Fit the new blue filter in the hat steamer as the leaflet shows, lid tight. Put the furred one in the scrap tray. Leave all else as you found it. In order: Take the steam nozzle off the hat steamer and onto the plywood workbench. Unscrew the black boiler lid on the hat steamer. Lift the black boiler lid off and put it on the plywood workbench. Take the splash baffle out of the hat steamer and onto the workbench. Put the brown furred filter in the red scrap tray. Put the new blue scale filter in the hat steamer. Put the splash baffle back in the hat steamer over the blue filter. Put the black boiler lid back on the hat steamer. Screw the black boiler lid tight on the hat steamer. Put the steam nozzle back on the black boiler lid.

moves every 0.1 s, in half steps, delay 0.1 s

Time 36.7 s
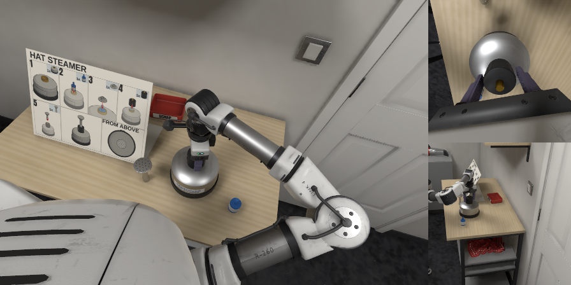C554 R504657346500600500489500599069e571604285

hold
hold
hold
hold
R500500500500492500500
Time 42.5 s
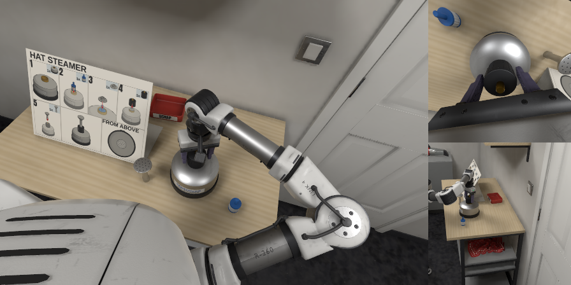C554 R504658346500600500402500482069e571604285

R500500500500616500500e498494498
R500500500500616500500e502506502
R500500500500616500500e502504500
R500500500500616500500e502506502
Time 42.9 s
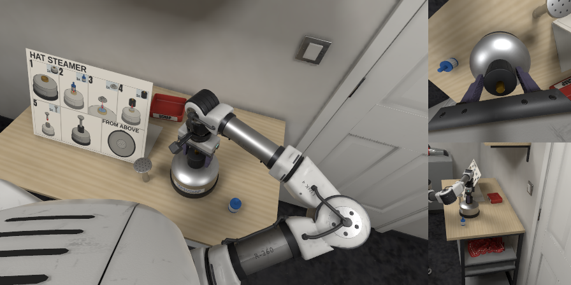C554 R504658346500600500419500559069e571603285

R500500500500616500500e498494498
R498500500500608500500e502502500
R500500500500572500500
hold
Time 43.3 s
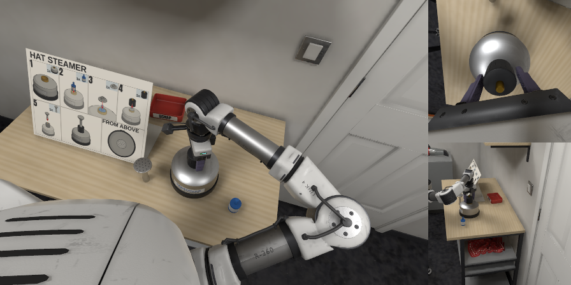C554 R504657346500600500483500598069e571603285

hold
R500500500500500500473
hold
hold
hold
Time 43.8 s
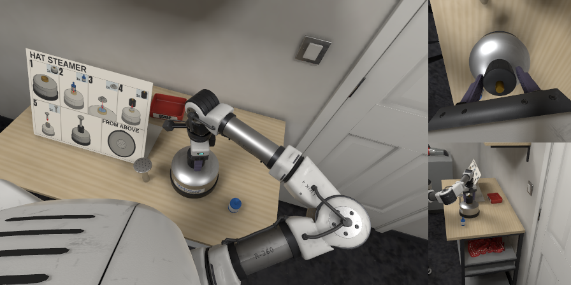C554 R504658346500600500489500599065e571603285

hold
hold
R500500500500492500500
R500500500500454500500e507528511
R500500500500414500500
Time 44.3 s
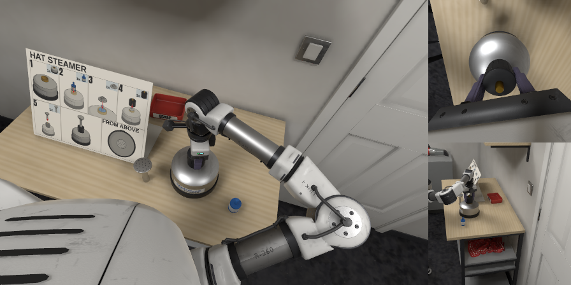C554 R504658346500600500487500599057e571603285

R500500500500390500500
R500500498500384500500
R500500498500384500500e503524508
R500500498500384500500e501516506
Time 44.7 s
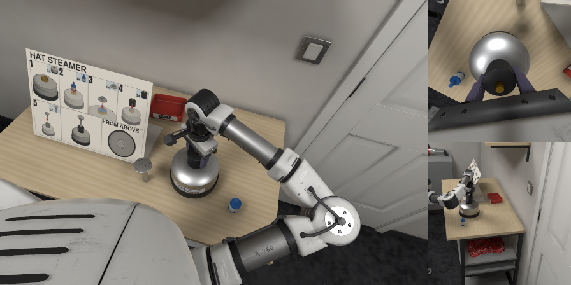C554 R504657347500600500428500569057e573612288

R500500498500384500500e500498498
R500502498500384500500e500504502
R500502498500384500500e498492496
R502502498500384500500e500504500
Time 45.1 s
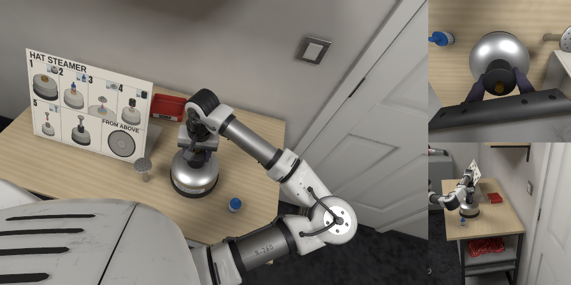C554 R504657347500600500400500496057e573614289

R502502498500384500500e501494494
R502502498500384500500e502506500
R502502498500384500500e500496496
R502502498500384500500e502506500
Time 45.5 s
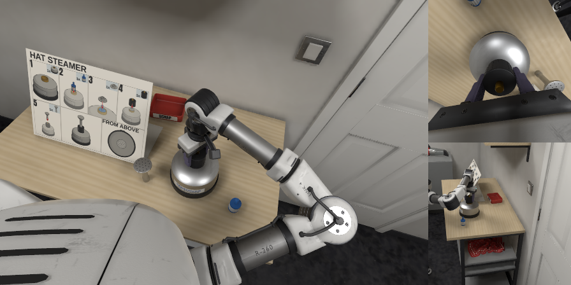C554 R504657347500600500434500425057e573613289

R502502498500384500500e498492496
R502502498500384498500e500504502
R504502500500384498500e500494496
R504502500500384500500e502504498
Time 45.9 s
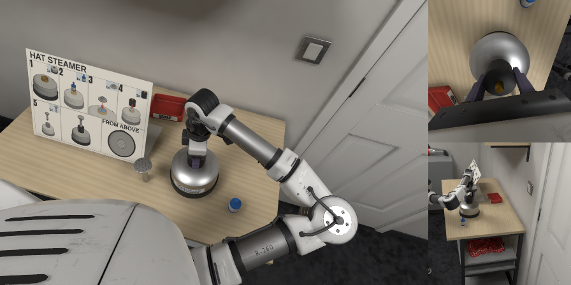C554 R504657346500600500509500400057e573613289

R504504500500384500500e501492494
R502504500500384500500e500502500
R502504500500384500500e500496496
R502504500500384500500e502508500
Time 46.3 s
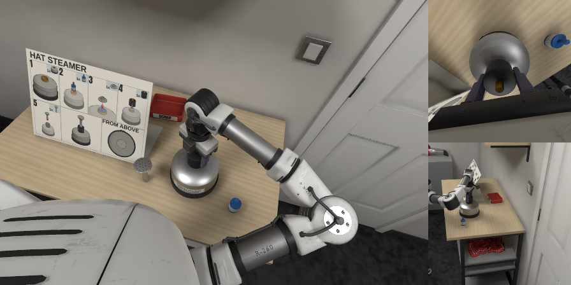C554 R504657346500600500578500438057e573613289

R502504500500384500500e502504498
R502502502500392500500e500504502
R502496502500430500500
R500490502500470500500
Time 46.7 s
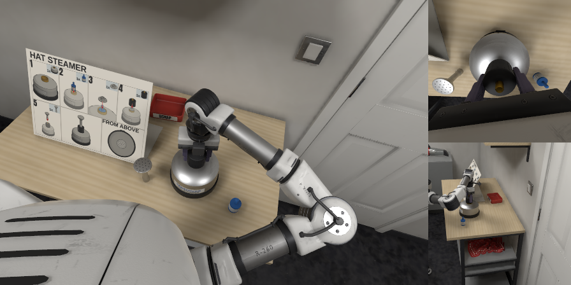C554 R504657346500600500599500512057e573614289

R500488500
R500492500
hold
hold
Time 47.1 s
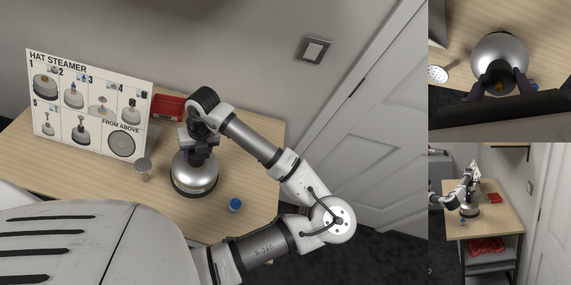C554 R504655346500600500597500525057e573614289

R500472500
R506448501500502500500
R530440499500508500500
R560454497500514500500
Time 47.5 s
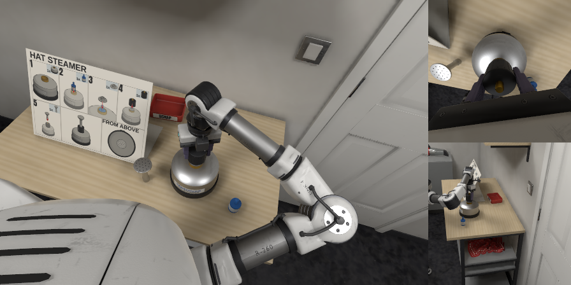C554 R504650346500600500597500524057e572611289

R589474496500518500500e514480427
R607490495500520500500e514476411
R615498496500520498500e511486417
R617500496500520498500
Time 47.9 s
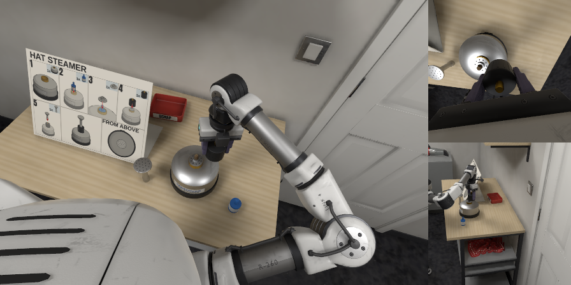C554 R520644346500600500599500513057e574608276

R615500496500520500500
R613504496500520500500
R599528496500522498500
R581558497500524498500
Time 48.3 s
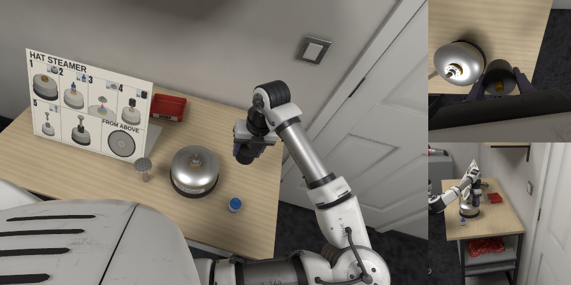C554 R543644345499600500600501499057e577611264

R546588498500524498500
R518606500500522500500
R502614500500520500500
R500612500500518500500
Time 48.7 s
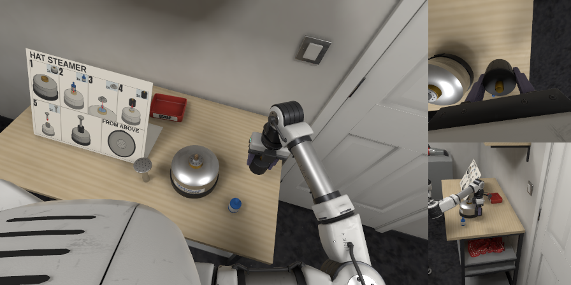C554 R554660345500600500599500483057e579619259

R498600500500516498500
R498582500500514498500
R498556500
R500532500
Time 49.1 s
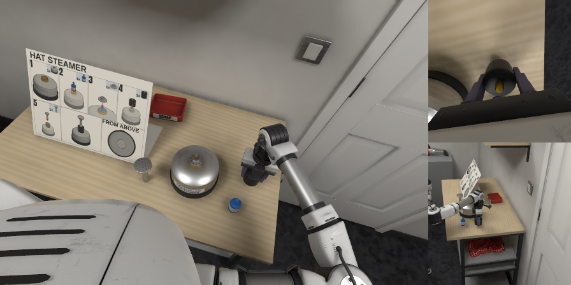C554 R554680345501600500596499472057e580628258

R500514500
hold
R500504500500500500500
hold
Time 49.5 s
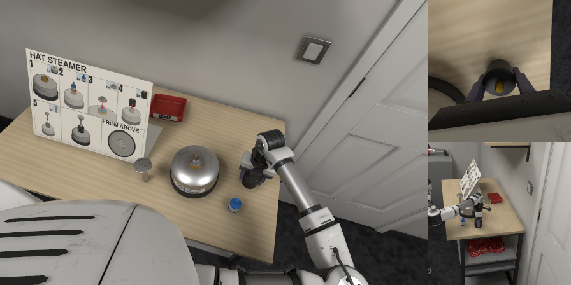C554 R554684345500600500596500471057e580630258

hold
R500504500500500500515
hold
hold
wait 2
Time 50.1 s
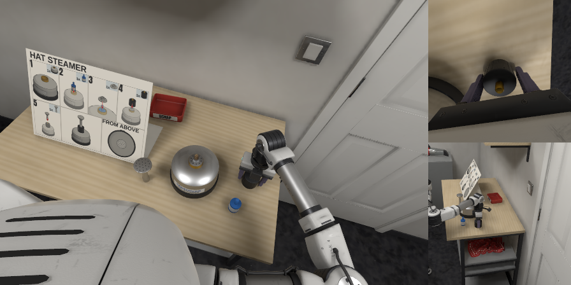C554 R554685345500600500596500471072e580631258

hold
R500486500
R500462500
R500432500
R498408500
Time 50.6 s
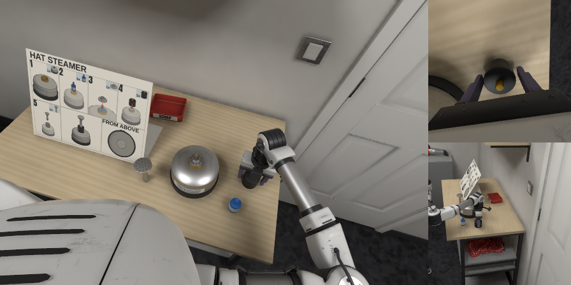C554 R554682345500600500596500471072e580629258

R488396501
R474396502
R454406502500500500478
R432420502
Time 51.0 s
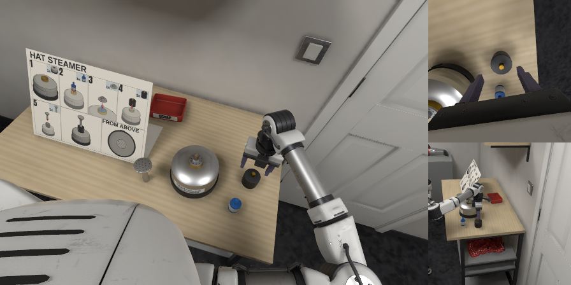C554 R552662345500600500596500470072e579619259

R411442502
R399464503e486456543
R393482505
R391492505
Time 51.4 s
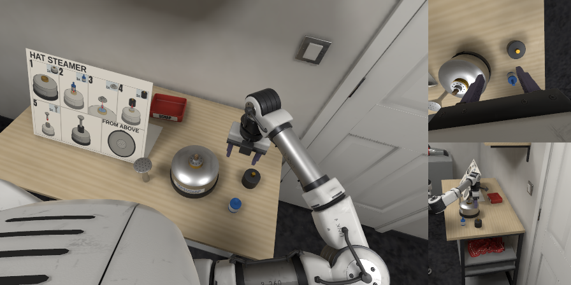C554 R536650345501600500596499470062e576610266

R391500505
R393502505
R409500504
R436500503
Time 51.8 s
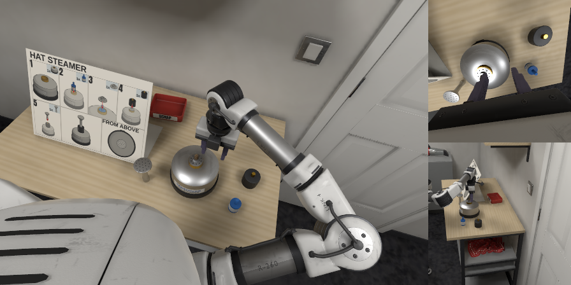C554 R514649346501600500596499470050e572603278

R462500501
R482500500
R494500499
R498500500
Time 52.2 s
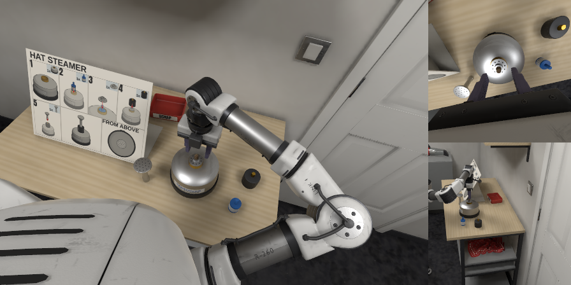C554 R504649346501600500595499470050e570601285

hold
hold
R500522500500500500486e502504498
R500544500e504510498
R500550500
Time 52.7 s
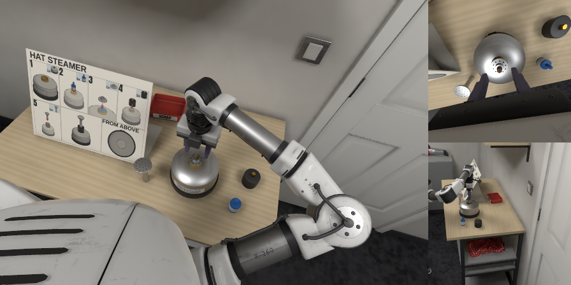C554 R504650346500600500596500470050e570601285

R500538500
R500520500
hold
hold
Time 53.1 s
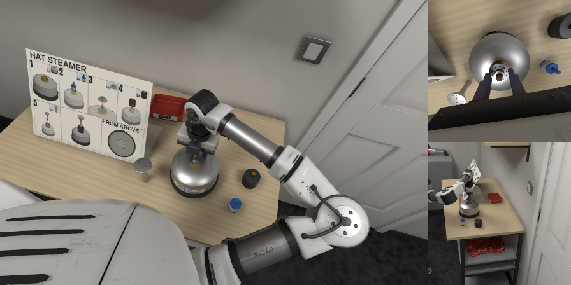C554 R504658346500600500596500470036e571604285

R500500500500500500472
hold
hold
hold
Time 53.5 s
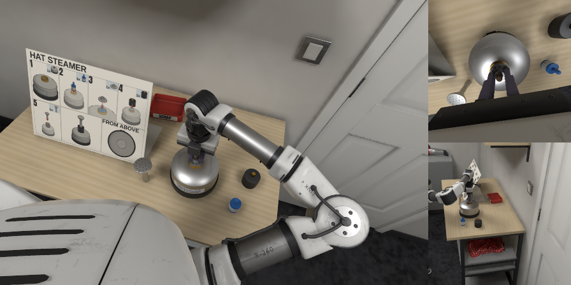C554 R504658346500600500596500470021e571604285

R498496500
R498478500
R500458500
R500452500
R500460500
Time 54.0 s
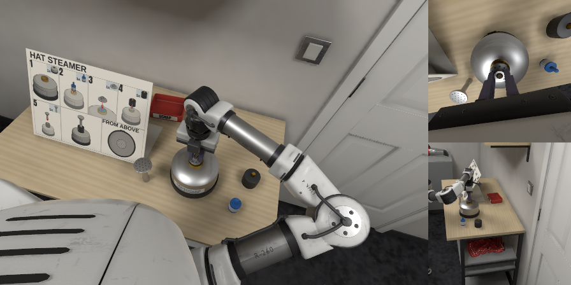C554 R504654346500600500596500470020e570602285

R500476500
R500486500
hold
hold
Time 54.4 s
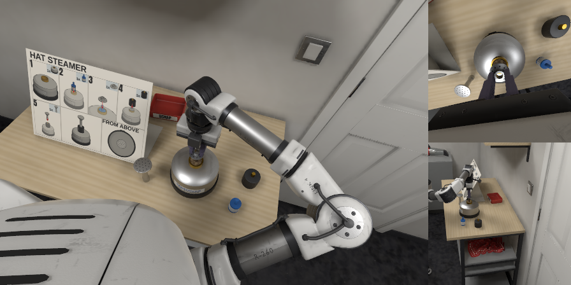C554 R504648346500600500595500470020e569600285

hold
R523500512
R548500526
R575500539
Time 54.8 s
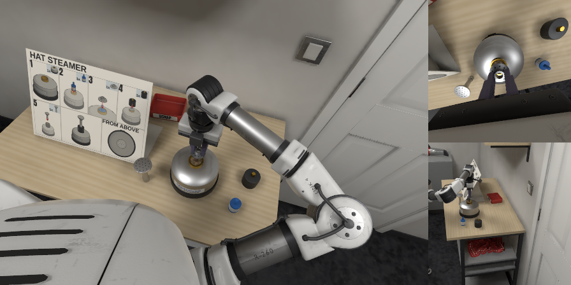C554 R506648348500600500596500470020e570600284

R588502546
R596500550
R598502553e506514495
R598504553e504512498
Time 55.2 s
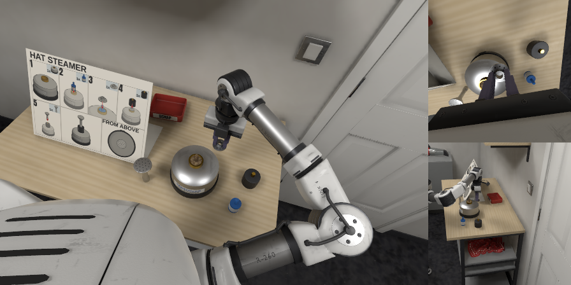C554 R524648357500600500596500470020e572605282

R596512550
R588532546
R577556541
R552582529
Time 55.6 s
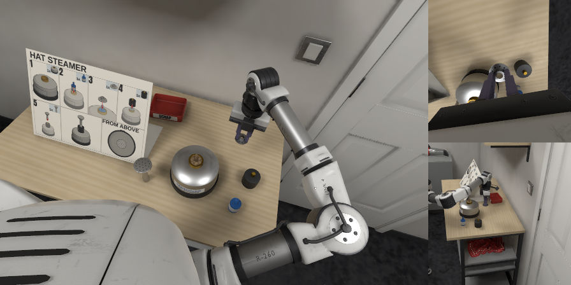C554 R542652367500600500596500470020e573609283

R531598517
R511608507
R504608502
R500594500
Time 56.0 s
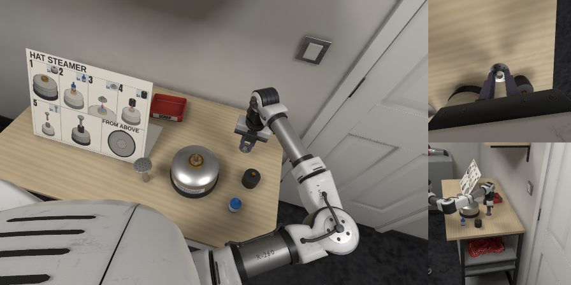C554 R548672370500600500596500470020e575619284

R500576500
R500550500
R500528500
R500512500
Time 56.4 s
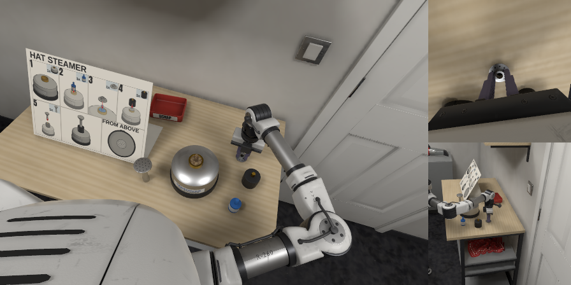C554 R548686370500600500596500470020e577627284

R500506500
hold
hold
R500506500500500500515
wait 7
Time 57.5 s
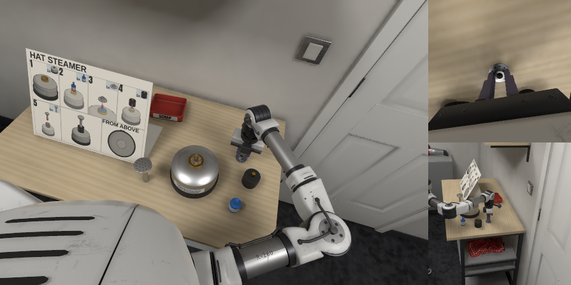C554 R548686370500600500596500470020e577627284

hold
hold
R500484500
R500460500
R498428500
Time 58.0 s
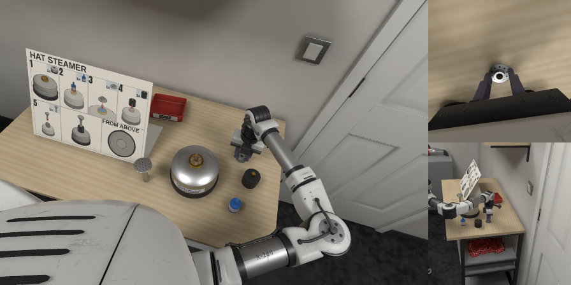C554 R548686370500600500596500470035e577627284

R498406498
R490392495
R481392490
R462400481500500500504
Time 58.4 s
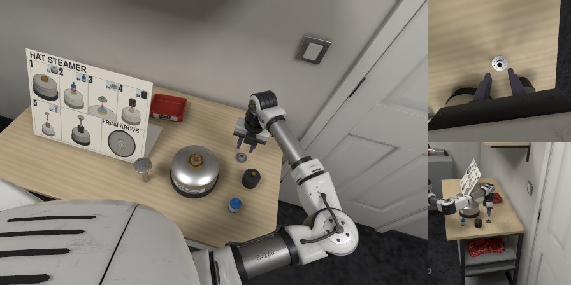C554 R547669370500600500596500470035e575618283

R442414471
R425436459
R414460454
R406478450
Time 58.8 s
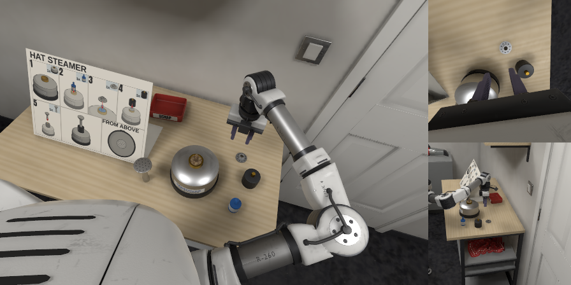C554 R537651364501600501596500470039e573609282

R402492449
R400498447
R402502449e489476511
R415502457
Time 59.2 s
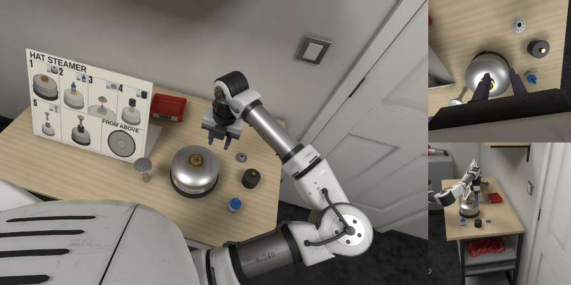C554 R518649354501600500595499470039e572605282

R440502469
R464502481
R483500490
R492500497
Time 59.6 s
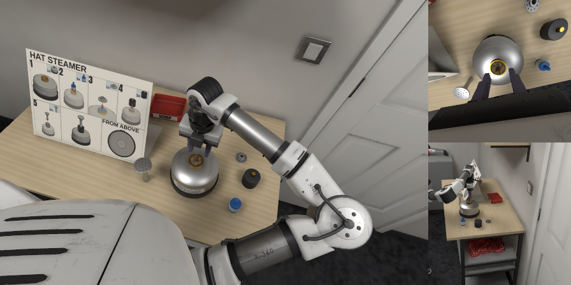C554 R505649347501600500595499470039e570601284

R498500500
hold
R500500500
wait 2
R500524500500500500486
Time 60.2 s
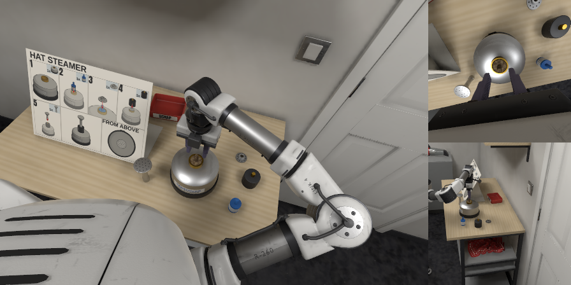C554 R504649346501600500595500470039e570601285

R500546500
R500552500
R500540500
R500522500
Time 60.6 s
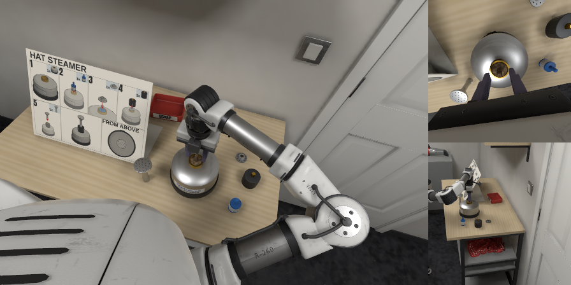C554 R504656346500600500595500470037e571604285

hold
hold
R500500500500500500474
hold
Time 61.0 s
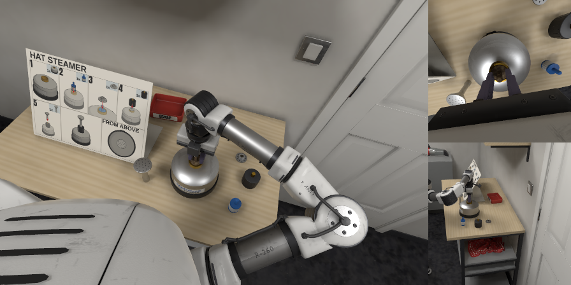C554 R504658346500600500595500470025e571605286

hold
hold
R500496500
R500482500
R500462500
